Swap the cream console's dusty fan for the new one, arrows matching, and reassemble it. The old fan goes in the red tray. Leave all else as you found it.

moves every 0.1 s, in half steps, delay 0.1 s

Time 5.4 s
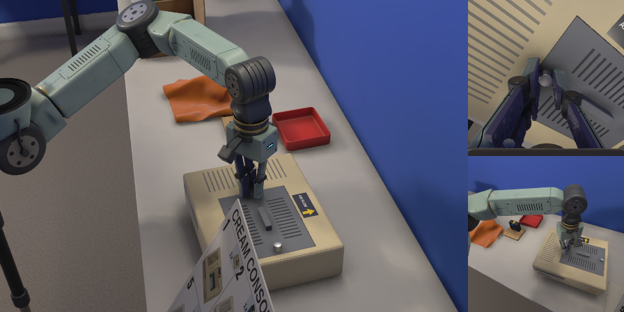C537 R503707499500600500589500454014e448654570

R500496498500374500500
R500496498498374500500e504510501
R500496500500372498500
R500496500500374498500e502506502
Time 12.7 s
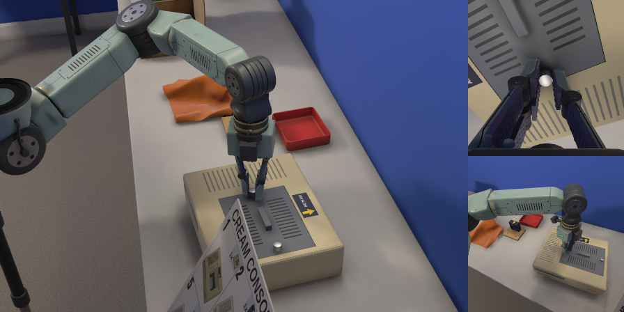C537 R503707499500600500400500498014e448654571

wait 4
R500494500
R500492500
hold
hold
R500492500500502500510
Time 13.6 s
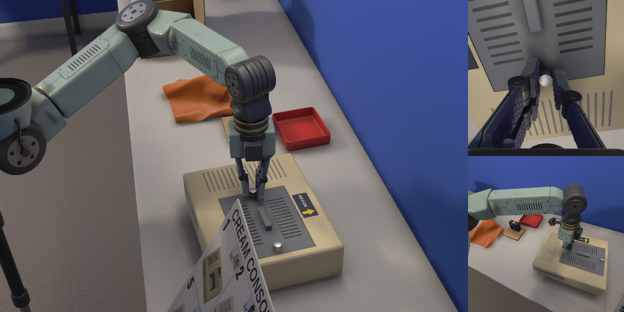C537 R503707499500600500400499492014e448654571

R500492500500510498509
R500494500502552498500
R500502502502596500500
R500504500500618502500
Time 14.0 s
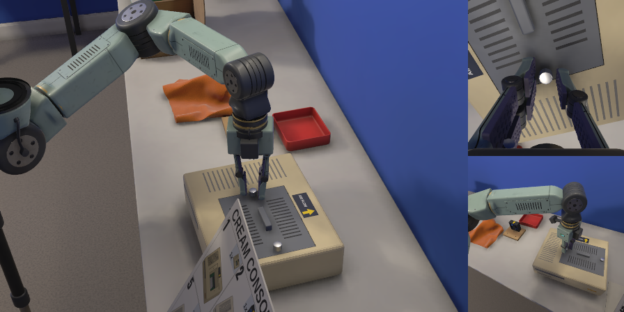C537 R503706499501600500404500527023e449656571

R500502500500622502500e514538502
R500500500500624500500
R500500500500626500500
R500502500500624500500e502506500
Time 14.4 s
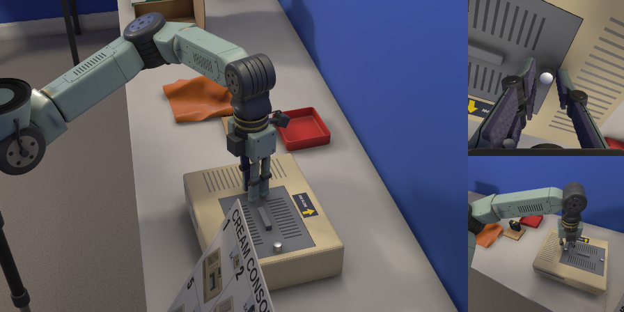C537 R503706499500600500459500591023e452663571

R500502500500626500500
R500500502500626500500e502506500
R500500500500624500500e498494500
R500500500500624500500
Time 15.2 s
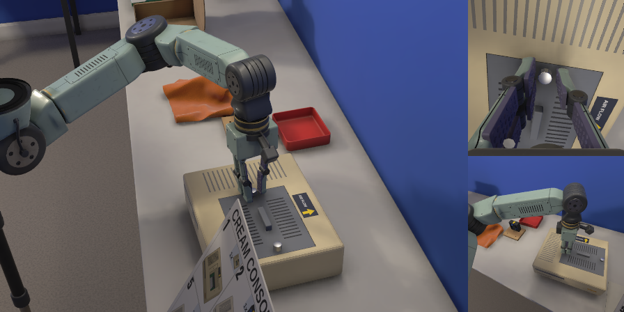C537 R504706499500600500598500521023e452664571

R500500500500626500500e498494500
R500500500500624500500
R500500498500628500500e500500500
R500502500500626500500e498496500
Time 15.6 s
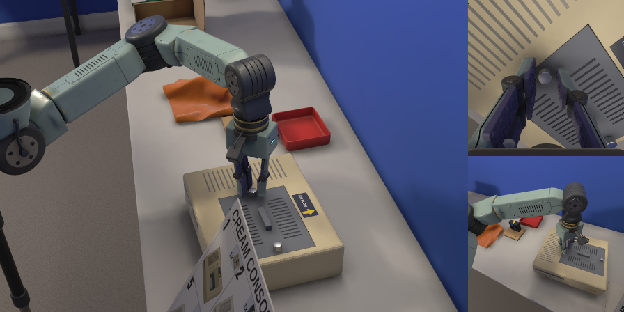C537 R504707499500600500577500436023e452664571

R498500500500624500500
R498500498500624500500e500500500
R500502500500624500500
R500500502500624500500e504510499
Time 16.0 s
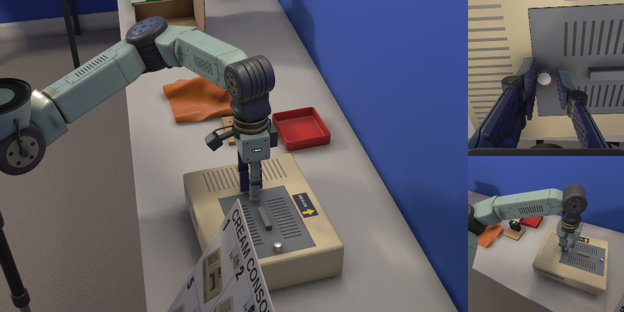C537 R503707499500600500500500400023e452664571

R500500500500618500485
R500500500500576500500
R500500498500524500500
R500498500500458500500
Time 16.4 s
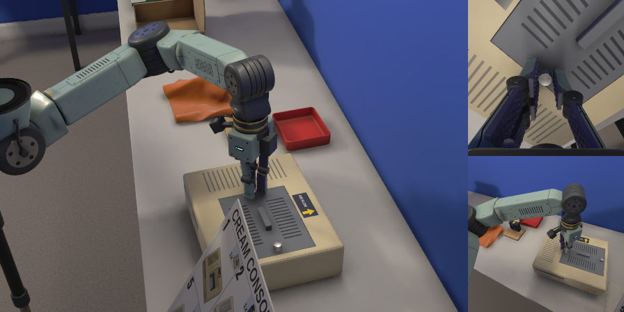C537 R503707499500600500447500415014e453667571

R500498500500406500500
R500498500500380500500
R500496500500374500500
R500496500500376500500
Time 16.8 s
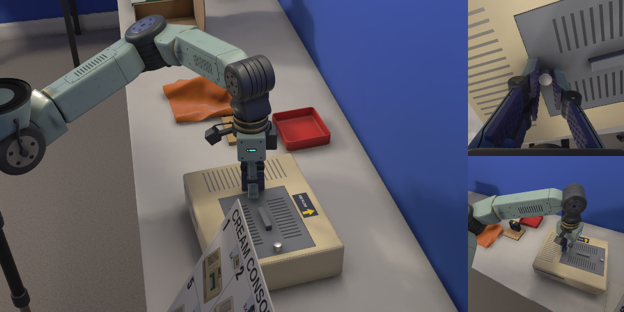C537 R503707499500600500519500402013e451662571

R500496500500372500500
R500496500500376500500
R500496500500374500500
R500496500500372500500e495484497
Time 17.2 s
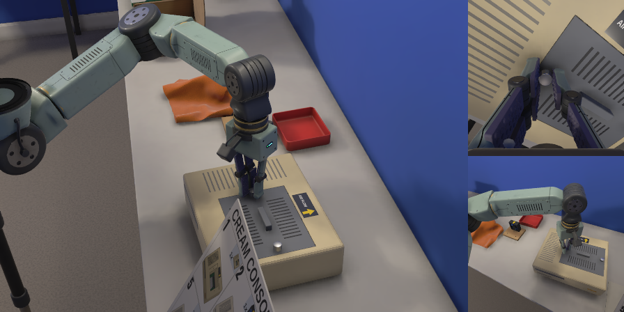C537 R503707499500600500589500454013e449655571

R500496498500374500500
R500496498500376500500e500500500
R500496498500374500500e500500500
R500496500498374500500e501508504
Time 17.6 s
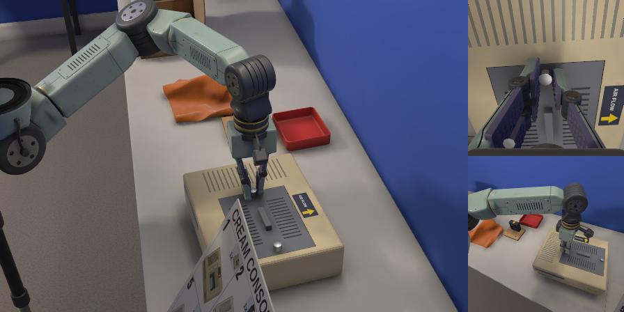C537 R503707499500600501591500541013e449654570

R500496500500374498500e498500502
R500496498500374498500e498498500
R500496498500372498500e500498500
R500496498500374500500
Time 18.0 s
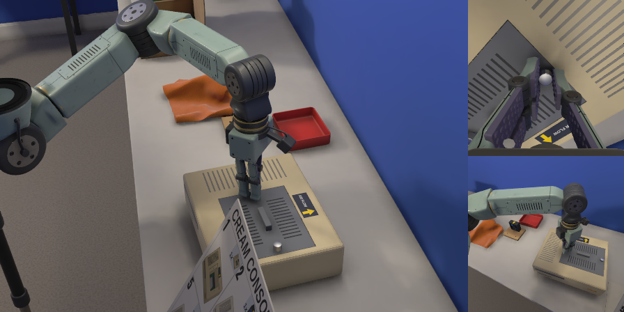C537 R503707499500600500525500597013e448654570

R500496500500374500500e500500500
R500496500500374498500e500502500
R500496500500372498500e502510502
R500496498500376498500
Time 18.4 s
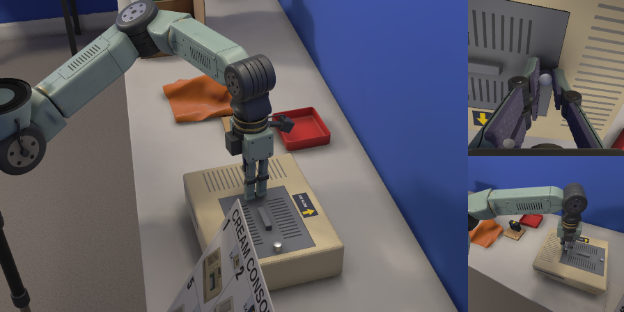C537 R503707499500600500441500581013e448654570

R500496498500372500500e502502500
R500496500500374500500e500498500
R500496500500380500500
R500496500500422500500
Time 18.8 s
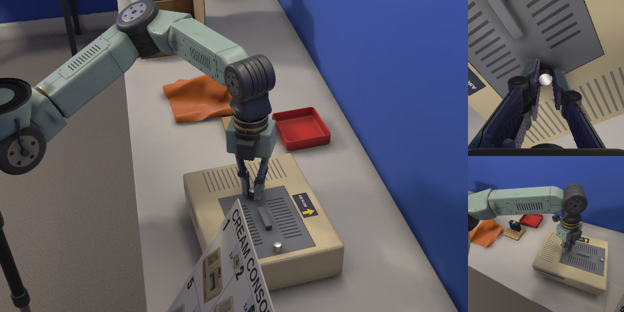C537 R503707499500600500400500505013e448653570

R500496500500468500500
hold
hold
R500496500500504500510
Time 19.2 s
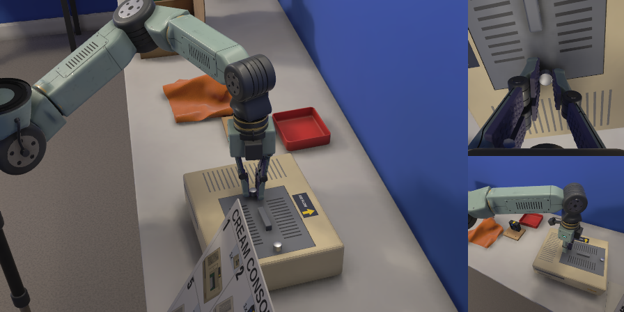C537 R503707499500600500400500491013e447651570

R500496500500512500509
R500498500500552500500
R500502500500596500500
R500502500500620500500
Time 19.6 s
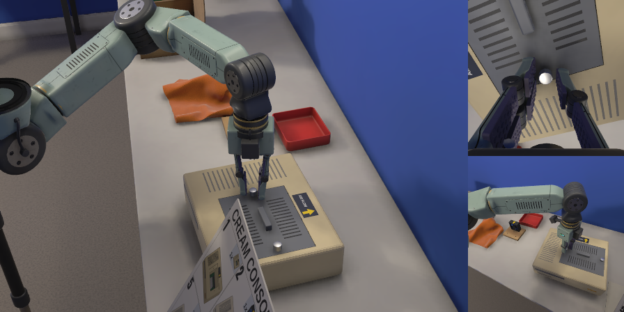C537 R503706499500600500404500527023e448654570

R500500500500624500500e515538504
R500500500500622500500
R500502500500624500500
R500502500500626500500
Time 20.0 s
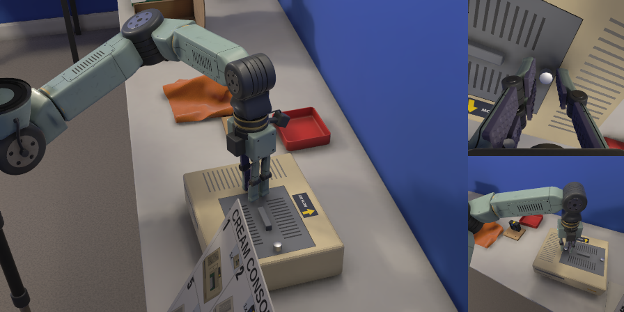C537 R503706499500600500459500591023e451661571

R500502500500626500500e504510499
R502500500500624500500
R500500500500626500500e504510499
R500500500500626500500e498496500
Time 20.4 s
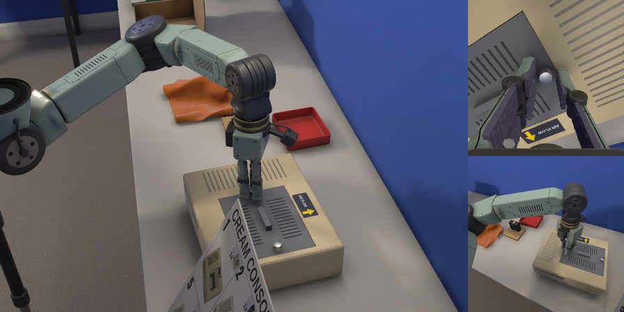C537 R503706499500600500546500589023e452664571

R500500500500624498500
R500500500500624500500e498496500
R500502500500624500500e498492500
R502500500500626500500
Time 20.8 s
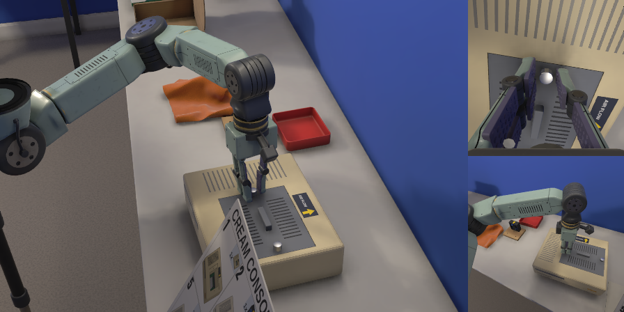C537 R503706499500600500598500520023e452663571

R500498500500624500500e500500500
R500502500500624500500e500496498
R500500500500626500500
R500500498500624500500e500500500
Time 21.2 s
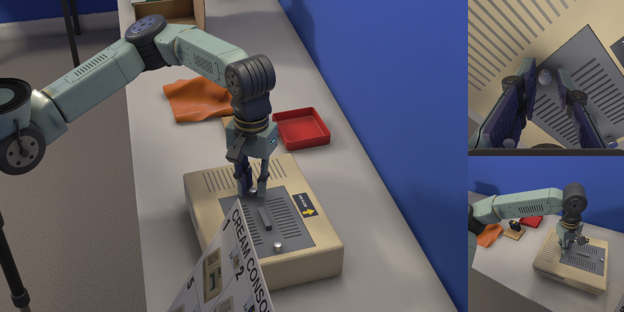C537 R503706499500600500577500437023e452664571

R500500500500624500500e498496500
R498500500500624500500
R498500500500626500500e500500500
R500502500500626500500e500494498
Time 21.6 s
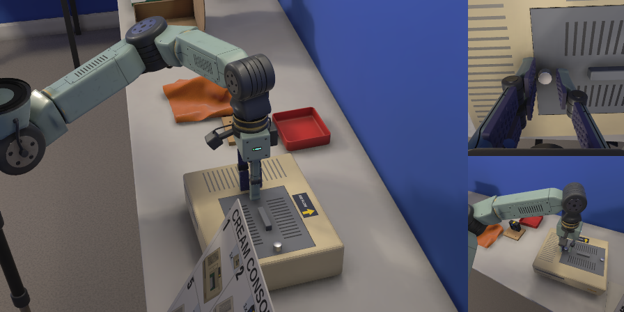C537 R503707499500600500499500400023e452664571

R500500500500616500485
R500500500500578500500
R500500500500526500500
R500498500500458500500
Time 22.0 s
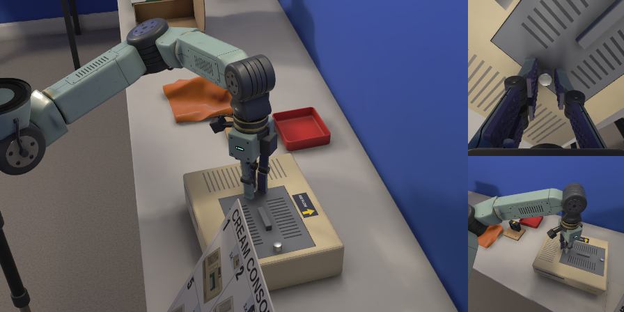C537 R503707499500600500447500415014e452665571

R500498500500406500500
R500498500500380500500
R500496500500376500500
R500496500500374500500
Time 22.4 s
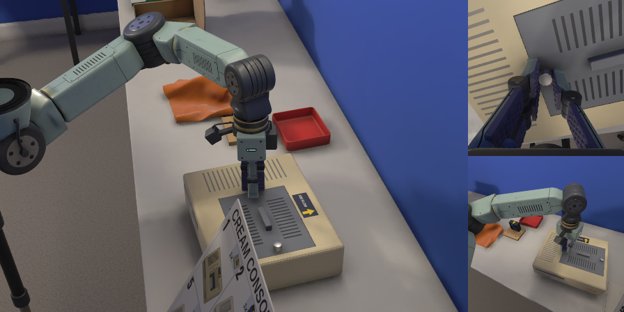C537 R503707499500600500519500402013e450660571

R500496500500374500500
R500496500500372500500
R500496500500374500500e495486497
R500496498500374500500
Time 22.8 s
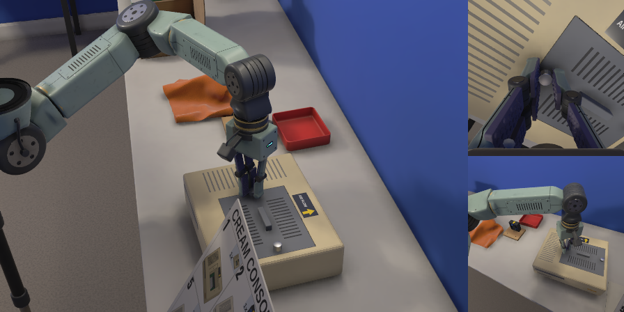C537 R503707499500600500589500453013e448654570

R500496498500372500500e502504500
R500496498500374500500
R500496500498374500500e502508502
R500496500500374498500e500502502
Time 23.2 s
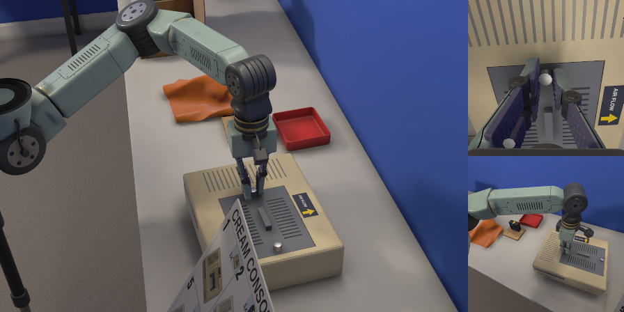C537 R503707499499600500592500540013e448654570

R500496498500372498500e502506502
R500496498500374498500e498496500
R500496498500374500500e498494498
R500496500500376500500e500498500
